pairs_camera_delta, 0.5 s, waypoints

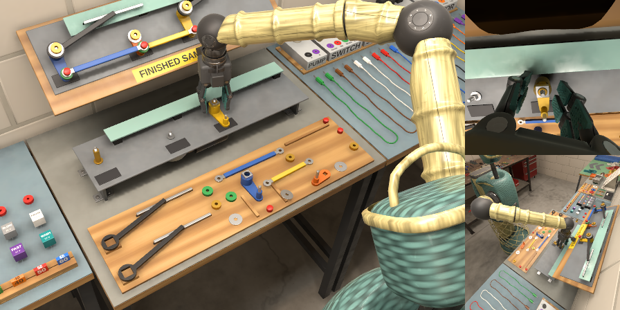R -50 -149 1468, -3 65 76, 98 -14 16, 50. Camera 1120, 3 -66 -75

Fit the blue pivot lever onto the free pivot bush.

position x=+2 y=-16 z=-22 rotation rx=+0.0 ry=+0.0 rz=+0.0
